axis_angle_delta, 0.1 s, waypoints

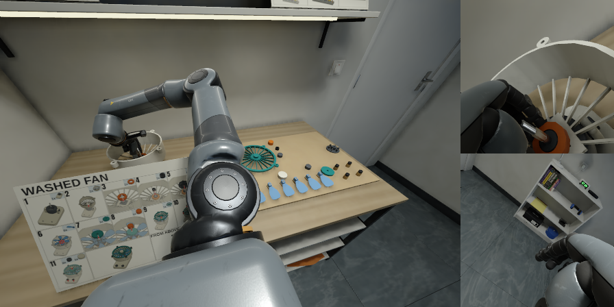R 434 -267 268, 0 0 -100, 100 1 0, 96, tips 17 -13 122, 29 106 123, 6 107 125, -18 107 121. L -205 692 108, 1 0 -100, 19 -98 0, 32, tips 14 -15 123, 25 -68 125, 6 -60 123, -13 -42 57. Base. Head 76 40. Camera 69 83 552, 19 75 -64, 97 -24 0

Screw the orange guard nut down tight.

right position: 0.1 -0.1 -0.1; rotation: 0.30 -0.41 -0.86 0.5; thumb: 0.0 0.0 0.0; index: 0.0 0.0 0.0; ring: 0.0 0.0 0.0
left position: 0.5 0.1 0.0; rotation: 0.52 -0.79 -0.34 0.2; gripper: 1.7; thumb: 0.2 -0.8 -0.1; index: 0.0 0.6 -0.1; middle: 0.0 0.2 -0.1; ring: 0.0 0.0 0.0
base: 0.0 0.0 -0.1
head: -0.2 0.0
